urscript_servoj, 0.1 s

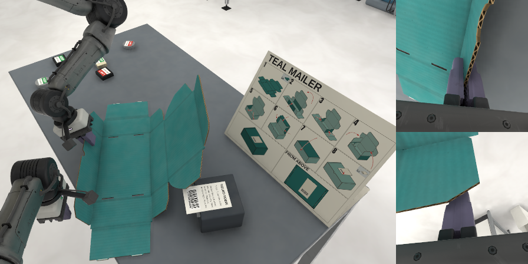R joints 42 46 -105 127 32 -77 92, 221 -171 41, 0 0 -100, 3 -100 0, 0. L joints 59 20 -127 123 19 -87 37, 258 72 52, 37 2 -93, -93 -3 -37, 3. Torso joints 572. Base. Camera 535 -574 751, 6 68 -73, 100 -9 0
servoj([0.7374, 0.7986, -1.8258, 2.2204, 0.5645, -1.3409, 1.6022]) # right
rq_move(255) # right
servoj([1.0264, 0.3486, -2.2139, 2.1553, 0.3311, -1.5160, 0.6433]) # left
rq_move(248) # left
set_torso([0.572])
set_base([0.000, 0.000, 0.0000])

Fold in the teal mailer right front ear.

servoj([0.7515, 0.7921, -1.8357, 2.1795, 0.5773, -1.3063, 1.5872]) # right
rq_move(253) # right
servoj([1.0273, 0.3482, -2.2126, 2.1540, 0.3334, -1.5147, 0.6423]) # left
rq_move(255) # left
set_base([0.000, 0.000, -0.0002])
